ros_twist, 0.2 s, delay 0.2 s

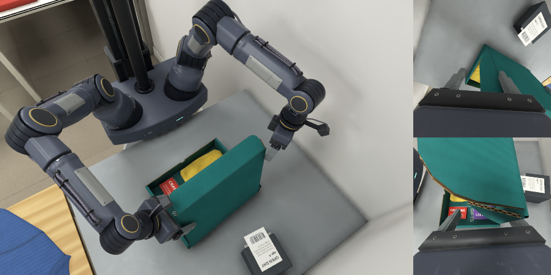R 568 -139 216, -10 64 -77, 99 16 1, 100. L 559 201 277, -1 -16 -99, 51 -85 13, 79. Base. Camera 781 -181 985, -43 27 -86, 52 85 0

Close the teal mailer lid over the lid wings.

right_twist: {linear: {x: 0.000, y: -0.007, z: -0.005}, angular: {x: 0.36, y: 0.05, z: 0.00}}
right_gripper: {position: 0.100}
left_twist: {linear: {x: -0.001, y: 0.010, z: -0.003}, angular: {x: 0.00, y: 0.00, z: 0.00}}
left_gripper: {position: 0.080}
cmd_vel: {linear: {x: 0.000, y: 0.000}, angular: {z: 0.00}}
